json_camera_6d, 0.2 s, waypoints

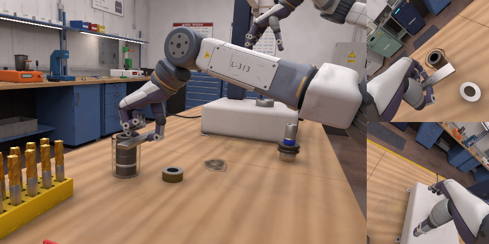R 267 -250 928, -5 98 20, -77 -16 61, 96, tips 15 -12 123, 21 106 124, 4 106 125, -13 107 122, -28 104 102. L -89 42 598, -5 98 21, 91 13 -38, 11, tips 18 -28 107, 18 -64 108, 6 -45 63, -10 -43 56, -22 -42 51. Base. Camera 268, 5 -98 -20
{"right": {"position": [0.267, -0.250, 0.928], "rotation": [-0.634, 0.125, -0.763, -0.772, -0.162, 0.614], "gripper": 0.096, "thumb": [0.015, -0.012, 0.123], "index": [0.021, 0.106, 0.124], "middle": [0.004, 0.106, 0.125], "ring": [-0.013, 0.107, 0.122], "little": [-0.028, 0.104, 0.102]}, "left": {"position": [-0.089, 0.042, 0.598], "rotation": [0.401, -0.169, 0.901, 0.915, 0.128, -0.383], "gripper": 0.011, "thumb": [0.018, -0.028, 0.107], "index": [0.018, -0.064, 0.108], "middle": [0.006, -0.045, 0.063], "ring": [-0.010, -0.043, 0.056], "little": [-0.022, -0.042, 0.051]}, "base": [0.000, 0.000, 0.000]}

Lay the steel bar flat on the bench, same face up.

{"right": {"position": [0.269, -0.250, 0.927], "rotation": [-0.634, 0.125, -0.763, -0.772, -0.164, 0.614], "gripper": 0.096, "thumb": [0.015, -0.012, 0.123], "index": [0.021, 0.106, 0.124], "middle": [0.004, 0.106, 0.125], "ring": [-0.013, 0.107, 0.122], "little": [-0.028, 0.104, 0.102]}, "left": {"position": [0.001, 0.072, 0.610], "rotation": [0.467, -0.158, 0.870, 0.883, 0.136, -0.450], "gripper": 0.000, "thumb": [0.018, -0.036, 0.103], "index": [0.019, -0.055, 0.104], "middle": [0.006, -0.044, 0.063], "ring": [-0.010, -0.043, 0.056], "little": [-0.021, -0.042, 0.051]}, "base": [0.000, 0.000, 0.000]}
